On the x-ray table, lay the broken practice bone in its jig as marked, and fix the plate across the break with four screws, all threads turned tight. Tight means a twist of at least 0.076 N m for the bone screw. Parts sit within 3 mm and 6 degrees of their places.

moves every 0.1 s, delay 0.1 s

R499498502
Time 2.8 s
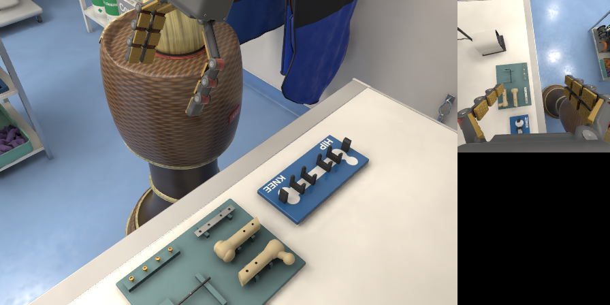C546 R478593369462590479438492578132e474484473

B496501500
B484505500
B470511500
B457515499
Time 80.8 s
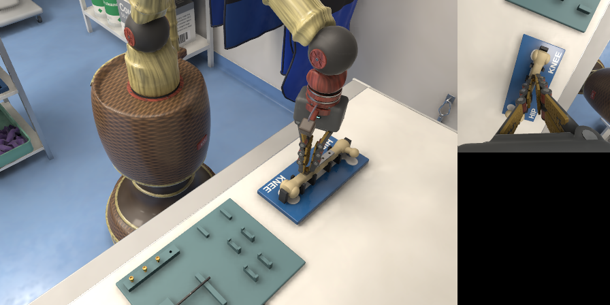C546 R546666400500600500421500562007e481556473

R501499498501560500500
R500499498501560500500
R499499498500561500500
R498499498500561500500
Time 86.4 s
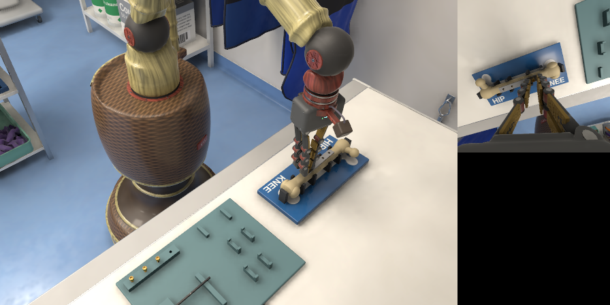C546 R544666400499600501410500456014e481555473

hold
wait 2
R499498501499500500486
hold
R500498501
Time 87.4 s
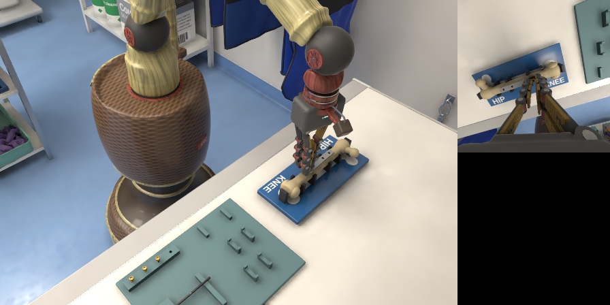C546 R544666400499600500410499456007e480555473

hold
R500498501500514499500
R501498502500537499500
R502498501500554500500
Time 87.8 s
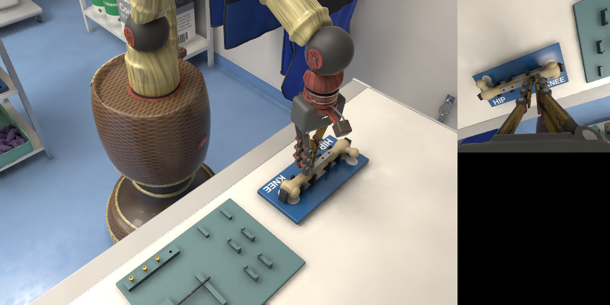C546 R545666400500600500405500470007e480555473

R503498501501559500500
R503498500500560500500
R502498499500561499500
R502498499500561499500
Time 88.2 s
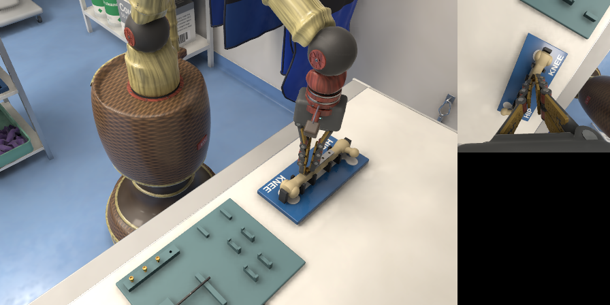C546 R546666400499600500415499552007e481556473

R501498498500561500500
R501499498500561500500
R500499498500561500500
R499498498500560499500
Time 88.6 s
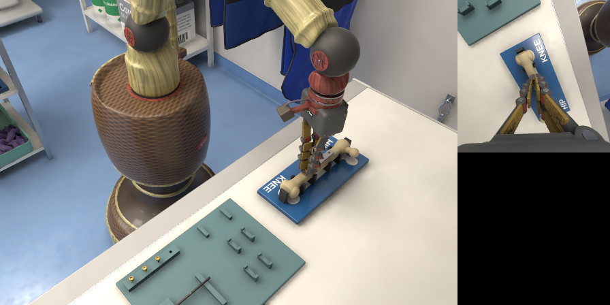C546 R547666399499600500487500599007e482557472

R498498498500560499500
R498498498500561500500
R497498499500561500500
R497499499500561500500
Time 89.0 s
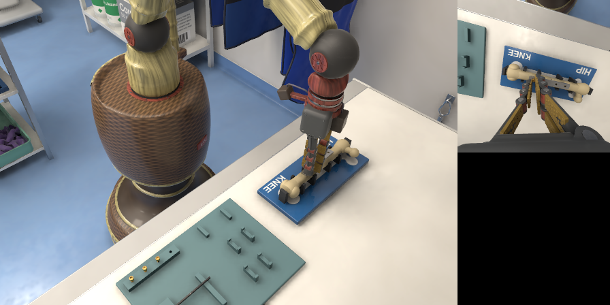C546 R546666397499600500569500573007e482557471

R496498500500560499500
R496498501500560499500
R496498501500561500500
R496498502501561500500
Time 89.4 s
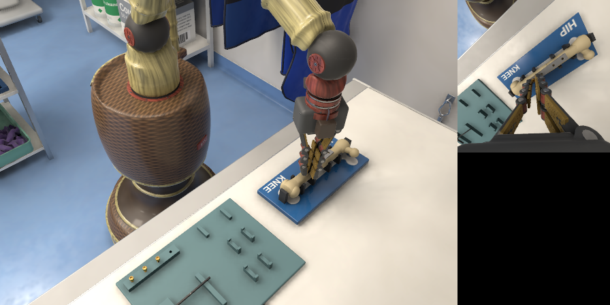C546 R545666397500600500600500504007e481557471

R497498503500561500500
R497498503500561500500
R497498504500560500500
R498498504500560499500
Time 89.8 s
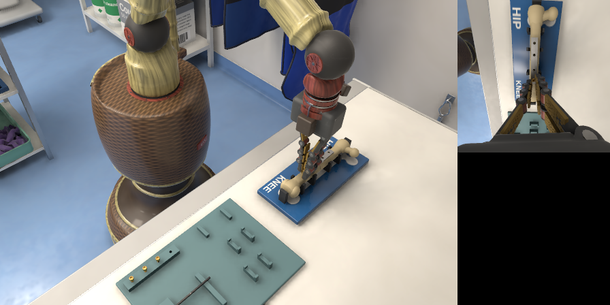C546 R544666397499600500557501418007e481556472

R499498504500561499500
R499498504500561500500
R500499504500561500500
R501499504500547500510
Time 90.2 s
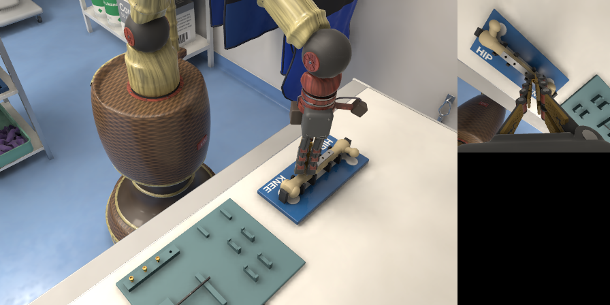C546 R543666399499600500473500404007e480556473

R500498503500524500507
R500498501
hold
hold
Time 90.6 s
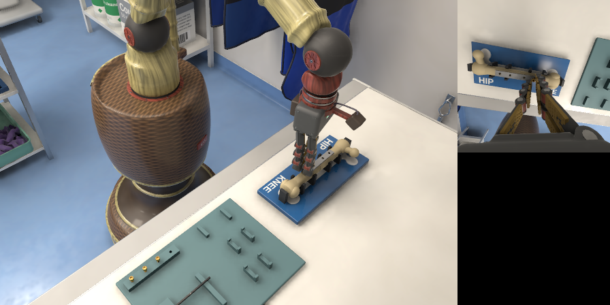C546 R544666399499600500444500417015e480556473

hold
R499498501500487500500
R499497499500463500500
R499497498500446500500
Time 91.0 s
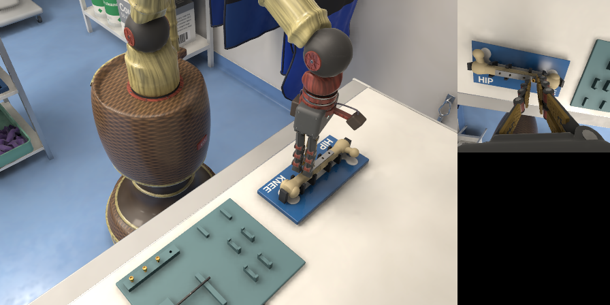C546 R544666399499600500456500410014e480556473

R499498498500440500500
R499499498499439500500
R500498498499439500500
R501498499500440500500
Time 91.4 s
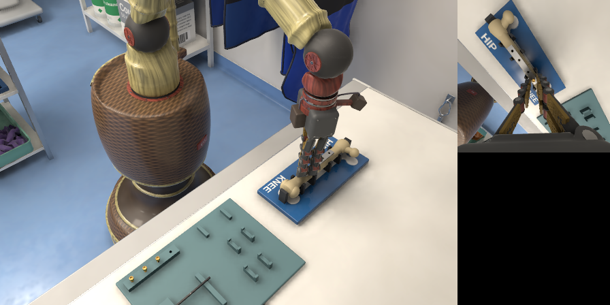C546 R544666398500600500540500408014e480556472

R502498499500440500500
R502498499500439500500
R502498500499439500500
R503498501499439500500
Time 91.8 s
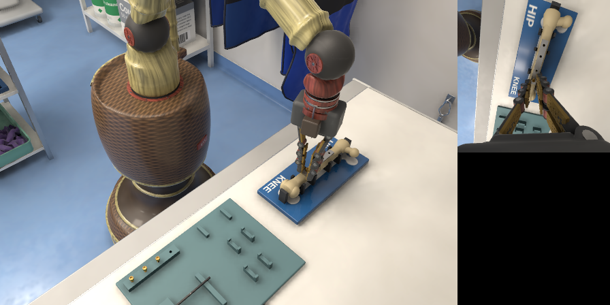C546 R545666397500600500596500473014e481557471

R503498502500439501500
R503498502500440501500
R502499502500440500500
R501498503500439500500
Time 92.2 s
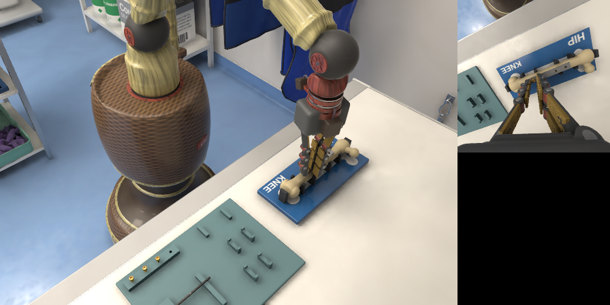C546 R546666397499600500582500557014e482558471

R501498504499439500500
R501498505499439500500
R500498505500439500500
R499498504500440500500
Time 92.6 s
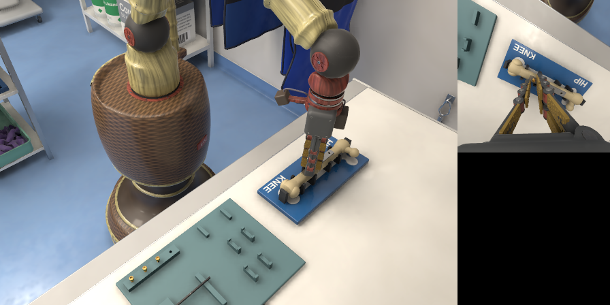C546 R547666398500600500507500600014e482557472

R498498504500440500500
R498498504499439500500
R497498503499439500500
R497499503500439501500
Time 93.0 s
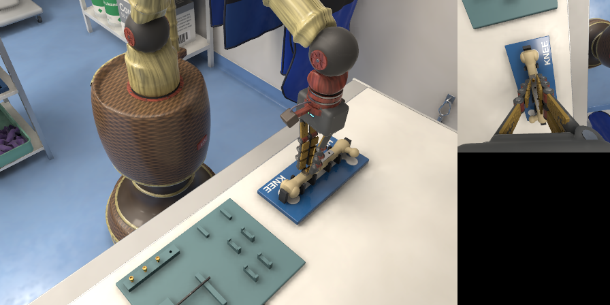C546 R546666400500600500427500568014e481556473

R496498502500440501500
R496498501500440500500
R496498501500439500500
R497499501500452500500
